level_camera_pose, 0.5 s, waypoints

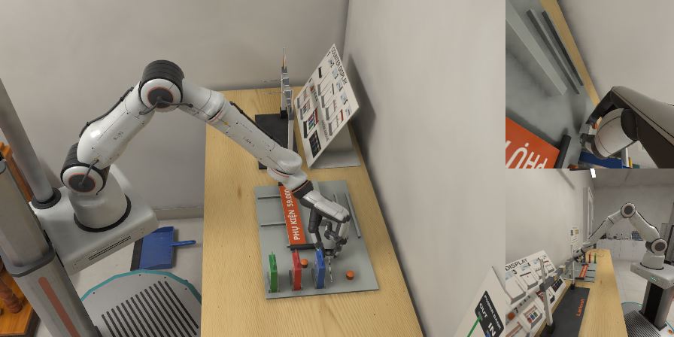R 188 1129 837, -3 81 -59, 100 0 -5, 2, tips 22 48 176, 23 81 178, 9 63 92, -14 60 82, -31 59 74. Base. Camera 1168, -2 68 73, 100 3 0
R547782459497581441600500495002t500500500i500500500m500500500r500500500l500500500 B500500500

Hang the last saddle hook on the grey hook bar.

R551782468483580443596500473000t501506499i501494499m499501499l500499501
